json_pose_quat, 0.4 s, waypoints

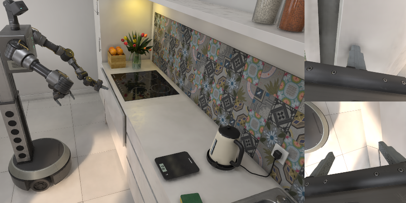R 334 -176 357, 36 19 -91, 93 3 37, 110. L 714 169 262, 88 -1 -48, -48 -2 -88, 0. Base. Camera 433 -1916 1323, 30 81 -50, 95 -32 6
{"right": {"position": [0.334, -0.176, 0.357], "rotation": [0.070, 0.667, 0.716, 0.196], "gripper": 0.110}, "left": {"position": [0.714, 0.169, 0.262], "rotation": [0.357, -0.612, 0.603, -0.367], "gripper": 0.000}, "base": [0.000, 0.000, 0.000]}

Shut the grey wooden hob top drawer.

{"right": {"rotation": [0.067, 0.667, 0.717, 0.193]}, "left": {"position": [0.722, 0.168, 0.262], "rotation": [0.358, -0.612, 0.601, -0.369]}, "base": [-0.001, 0.000, 0.000]}
